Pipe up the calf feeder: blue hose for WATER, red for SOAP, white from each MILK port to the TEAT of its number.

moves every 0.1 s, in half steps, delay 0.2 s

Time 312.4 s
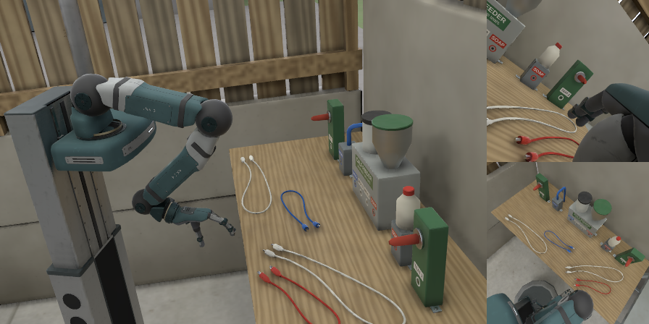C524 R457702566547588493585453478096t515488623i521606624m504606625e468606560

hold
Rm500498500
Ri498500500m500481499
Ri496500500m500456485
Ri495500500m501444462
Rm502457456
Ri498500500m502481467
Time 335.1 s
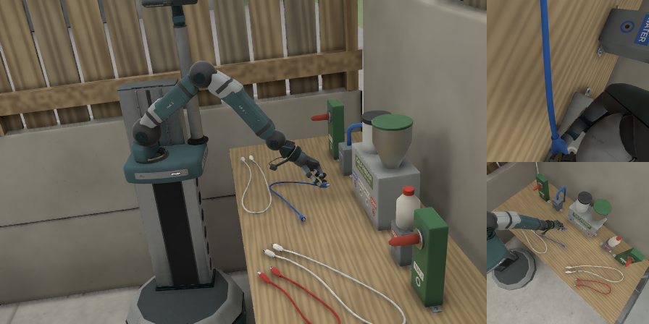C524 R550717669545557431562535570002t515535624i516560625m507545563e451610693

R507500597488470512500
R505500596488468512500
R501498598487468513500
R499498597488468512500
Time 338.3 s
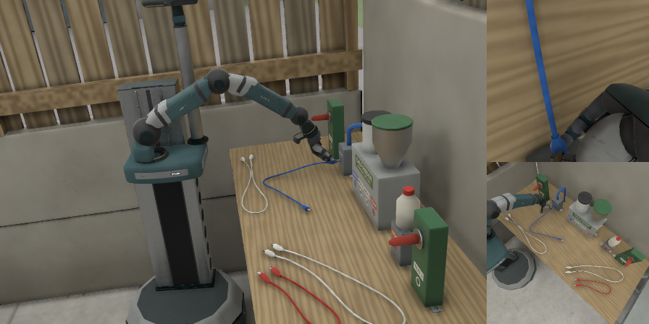C524 R568722720567557453494567574002t515536624i516560625m507545563e461625715

R503500501
hold
hold
R504500498
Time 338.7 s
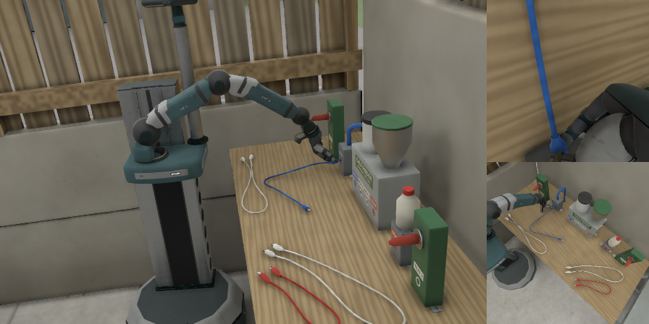C524 R568722720567557453494567574002t516536624i516560625m507545563e462626715

R506498499
R509498500
R511496499500500500500
R513496498
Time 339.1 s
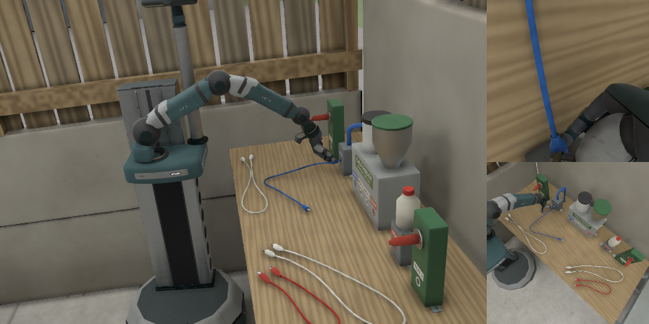C524 R568722720567558453494567574002t517536624i516560625m507545563e462627715

R515496499
hold
hold
hold
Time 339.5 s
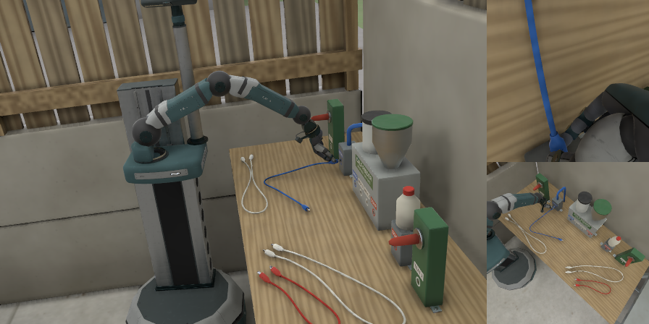C524 R569722720566558453493567574002t518536623i516560625m507545563e462627716

R514496497
R517496498
R519494497
hold
Rt496529486i506469485
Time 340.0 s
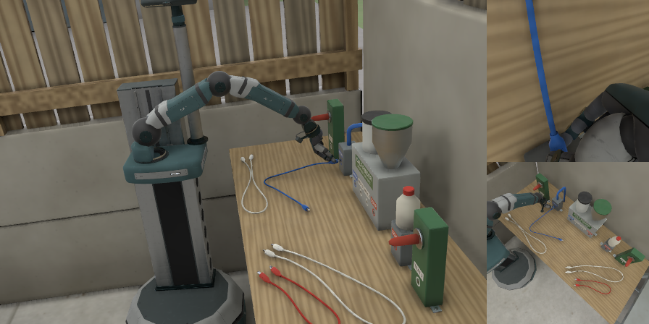C524 R569721720566558453494567574001t522536623i516560625m507545563e463628715

hold
R507500501t490527487i506469484
hold
Ri506467483
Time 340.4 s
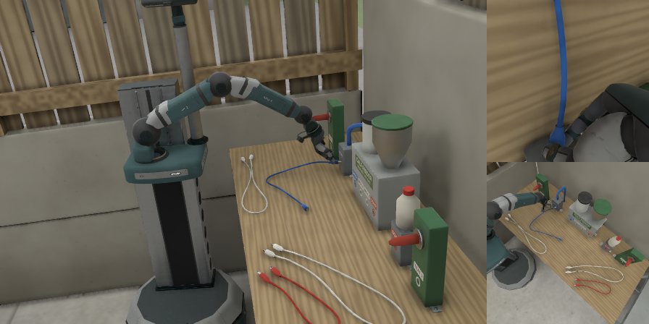C524 R570721720566558452494567574000t527539622i515561625m507545563e463628715

R505498502
Rt489526488
hold
Rt488526487i506467482
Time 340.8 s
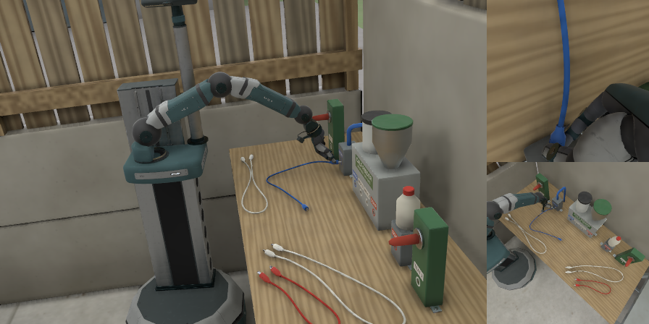C524 R570721720566558452494567574000t526539622i516561625m507545563e463628715

hold
Rt487527486i506465481
Rt489533481i508460475
R508498503i508459474
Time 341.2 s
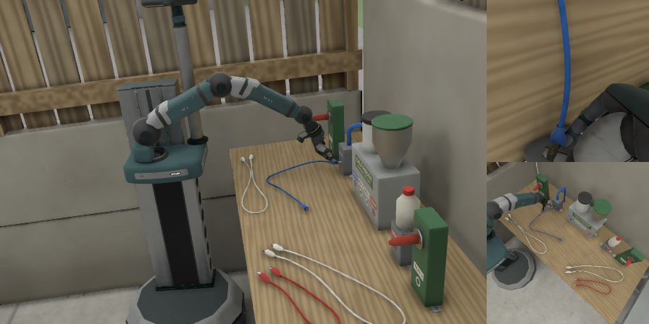C524 R570721720566558452494567574000t526539622i516561625m507545563e463628715

R511498504t489533481
R514498502
R519498502t487532482i508458473
R521498503i508459474
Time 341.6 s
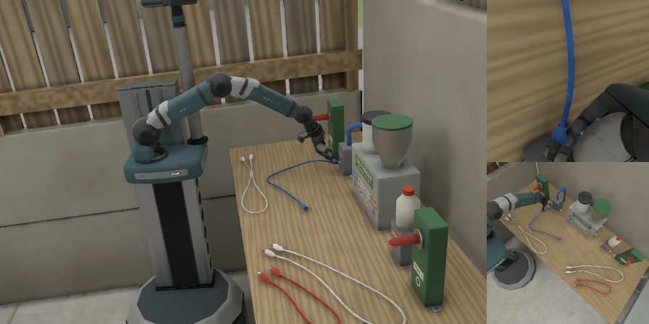C524 R571721720566558452494567574000t526541622i515562625m507545563e463629715

R523494502t485530484i508458474
R523494502t494531482i509459476
R523496502
hold
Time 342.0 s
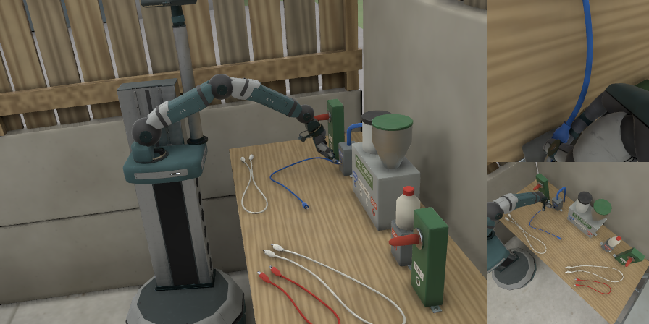C524 R573720720566558452494567574000t528544620i515562625m507545563e464631715

Rt495522487i506475484
Rt488481509i497517508m500499503
R500500500t487485509i497514508m499499512
Rt487487508i498511507
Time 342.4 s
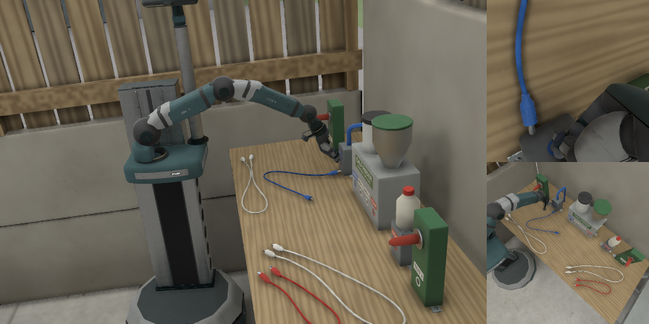C524 R575720720567558452494567574000t528555617i518544619m507545563e465632716

R500500500500500500500i499506504
Rt488494504i499503503
Rt489498501i500499500
Rt492514492i503484492m500500497
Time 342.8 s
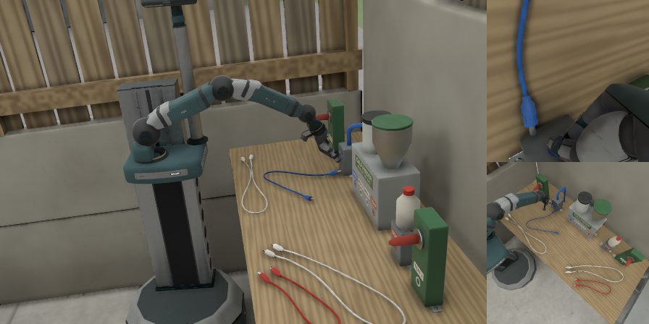C524 R574720720566558452494567574000t527549622i517548624m506544574e464632715

Rt495529481i506470480
Rt496529480i506469478
R502498499t494520487i503477485m501500497
R496500500t497512493i501485491
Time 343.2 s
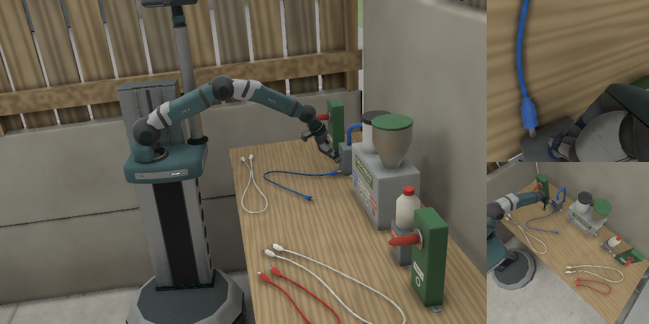C524 R575720720566558452494567574000t528554619i518543622m506544572e465632715

Rt496503498i499494496m500500499
Rt491486504i496512502m500500502
Rt489473505i493524504m500500504
Rt486473505i490528505m500500504
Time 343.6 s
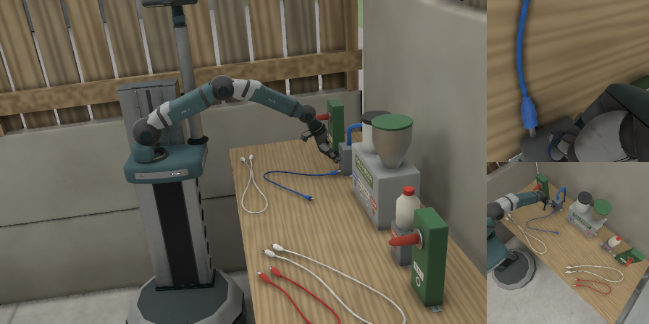C524 R574720720566558452494567574000t534550619i522542620m506544570e464632715

Rt491476505
Rt495490501i495513502
Rt496498500i495512502
R499502503i495512502
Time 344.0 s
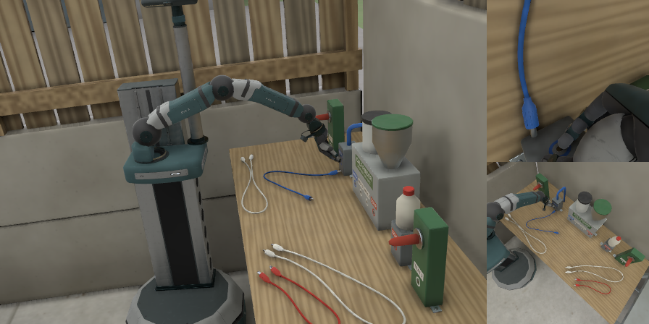C524 R574720720566558452494567574012t521525624i516561624m506544574e464632715

R486504503t498501500i495513502
R471508501499498498500t499501500i496510501
R464510500499496498500i497501500
R466508499t499501500i498497499
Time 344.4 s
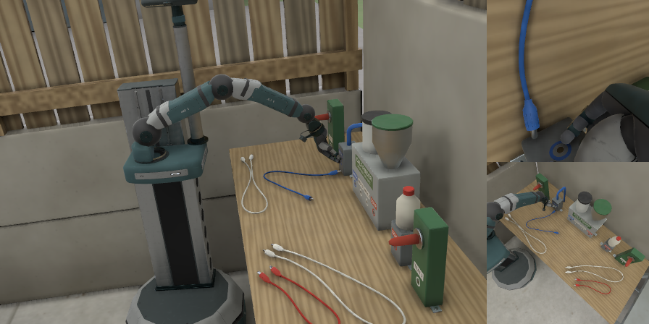C524 R572721720566558453494567574019t517525624i514573626m506544574e463628715

R481504498
hold
Ri497498500
R498500501
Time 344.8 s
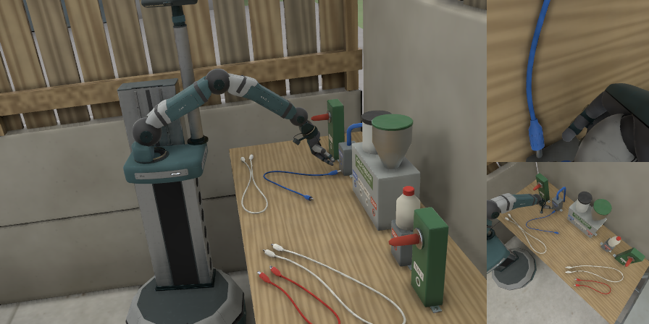C524 R566722720568557453493568573017t516526624i514571626m506544574e461625715

Rt499501501
Ri497499499
R497498499t499501500
R481494498
R462488496
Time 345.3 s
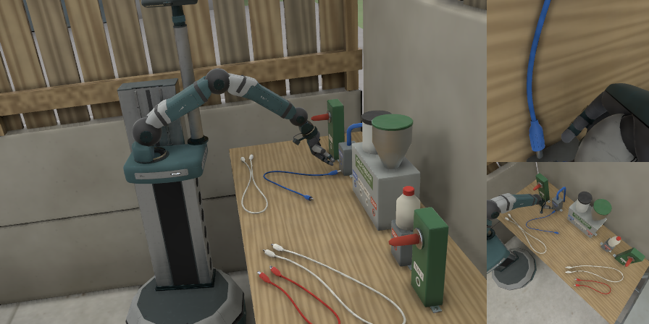C524 R566722720568557453493568573016t516526625i514571626m506544574e461625715

R446482495
R439480494
R442482495
R448484494
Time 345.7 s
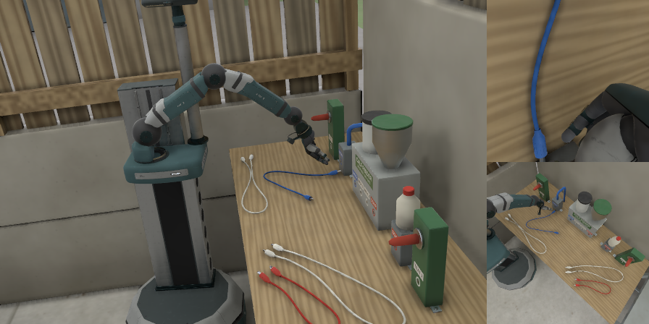C524 R558719719568557453493568573015t515527624i514571626m506544574e455615715

R457486494
R466488494
R480492496
R493498499
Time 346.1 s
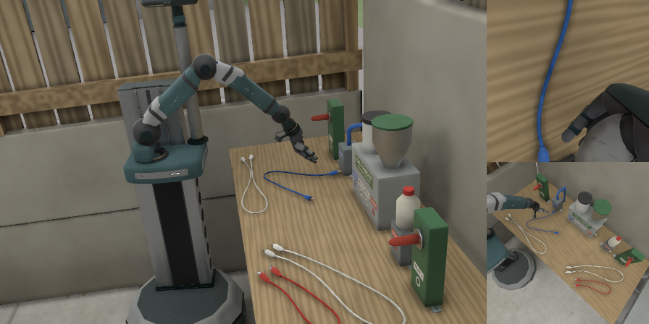C524 R547716718568557453493568573015t515527624i514571626m506544574e449607714

hold
R500500500500498500500
hold
R499500498500500500500
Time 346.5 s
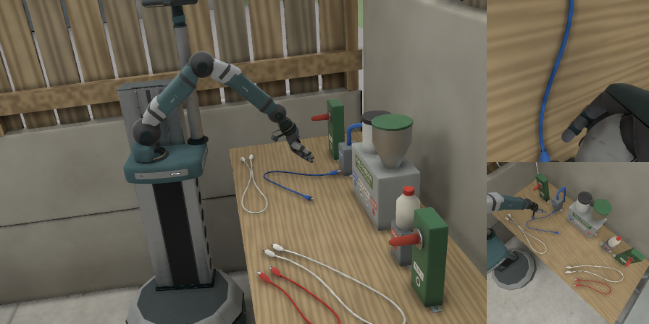C524 R545716718568557454493568573015t515527624i514571626m506544574e448607714

hold
R500500500
R494486501
R481462498
R470450497504506496500
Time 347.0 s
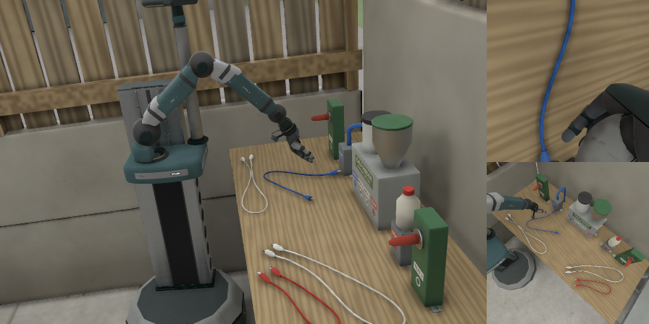C524 R545716718568557454493568573015t515527624i514571626m506544574e447606714

R467458496511516490500
R474474497516522488500
R480486496520524486500
R482494495520524486500
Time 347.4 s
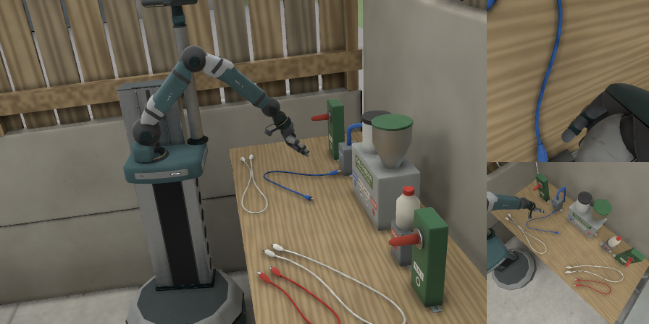C524 R539707717567556452502564577015t515527624i514571626m506544574e439599713

R483498497522524485500
R483500497522524485500
R483500497522522485500
R483500497522520485500
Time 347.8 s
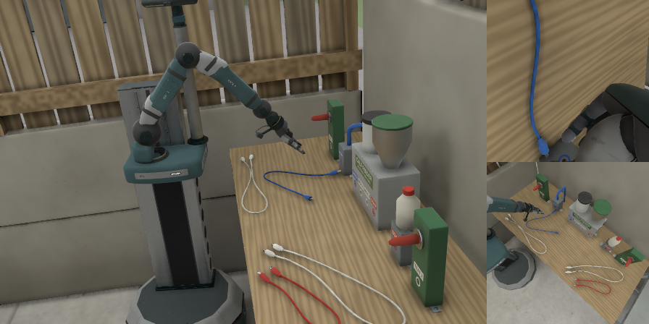C524 R535705716564557448526548584015t515527624i514571626m506544574e436596712

R485498496522520485500
R485498496524520486500
R483500497524520486500
R483500497524520486500
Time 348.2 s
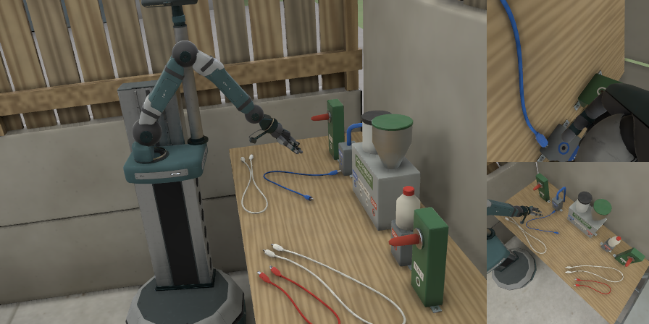C524 R532705716562558448541532585015t515527624i514571626m506544574e434594711

R483498497526518485500
R485498496524518486500
R487498495522516487500
R487500495521514488500
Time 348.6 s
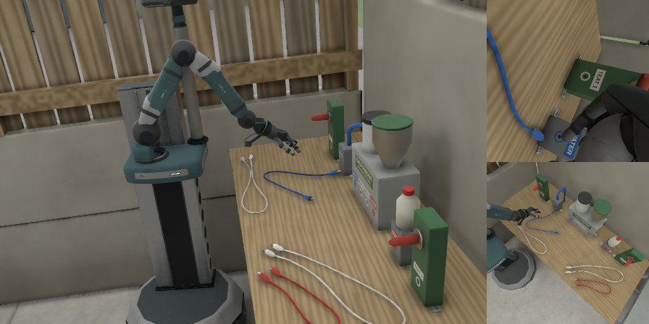C524 R528705715561562450556511582015t515527624i514571626m506544574e433594711

R487500497519512488500
R490500498514508493500
R496500497507504496500
R499500498
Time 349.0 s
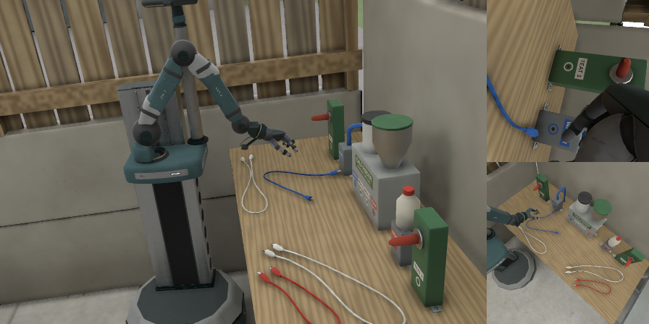C524 R525705715562564454564493577015t515527624i514571626m506544574e433594710

R500500500
hold
B502500502
B510500508
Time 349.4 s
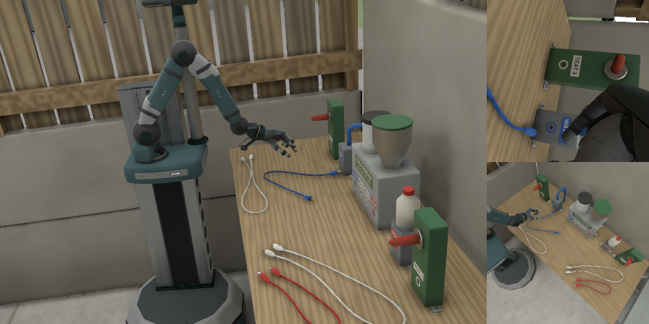C524 R525705715562564454565491576015t515527624i514571626m506544574e433594710

B522500517
B534501526
R499500498 B544501535
B552502541
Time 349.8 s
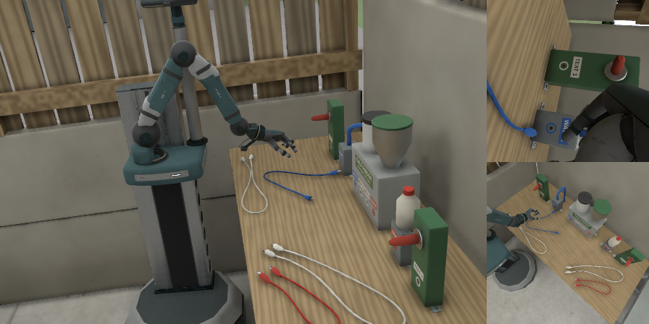C524 R525705712564564458560491579015t515527624i514571626m506544574e434594704

B558502546
B563503549
B565503551
B565503551
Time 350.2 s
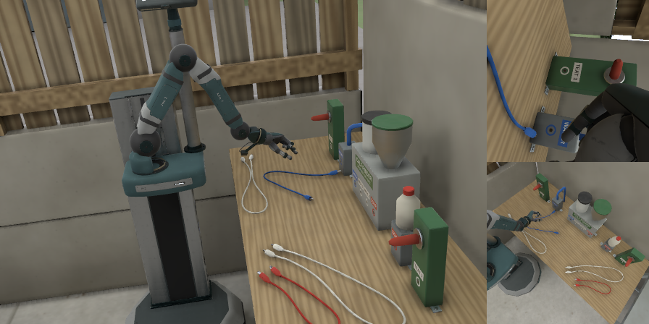C524 R526705706570564468548491587015t515527624i514571626m506544574e436594686

B563503548
B558503544
B550502538
B541502531
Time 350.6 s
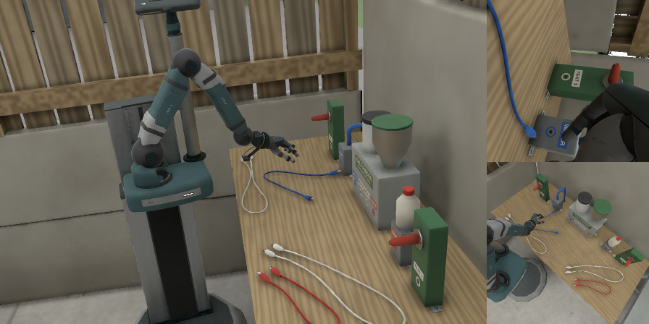C524 R528705700573564477536491593015t515527624i514571626m506544574e442594667

B531501524
B520501514
R500500500 B508501505
hold
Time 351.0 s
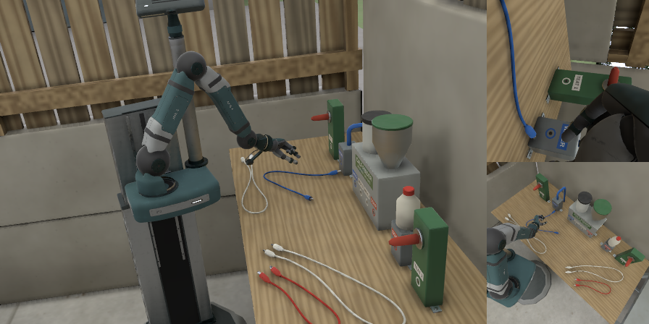C524 R529705697575564483529491595015t515527624i514571626m506544574e446594657

hold
hold
hold
hold
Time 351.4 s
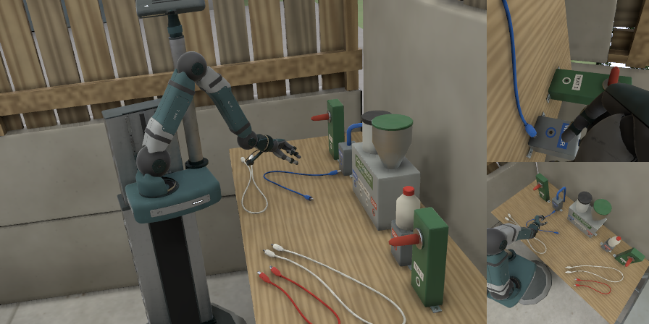C524 R529705697575564483529491595015t515527624i514571626m506544574e446594656

hold
R525502514497498499500 B500500500
R552504532496496500500
R570506546494496501500
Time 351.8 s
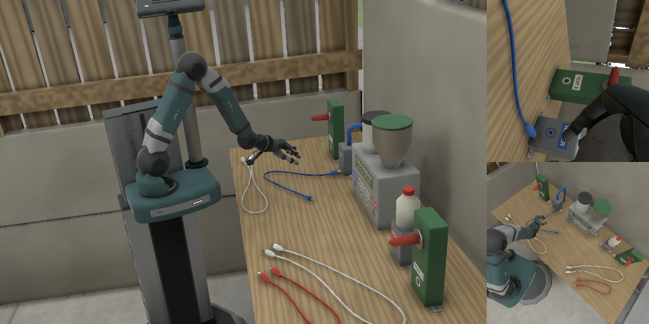C524 R531705698575564483529492595015t515527624i514571626m506544574e447595657

R576506550493496499500
R579506552493494499500
R577510551493494499500
R562522545495496498500
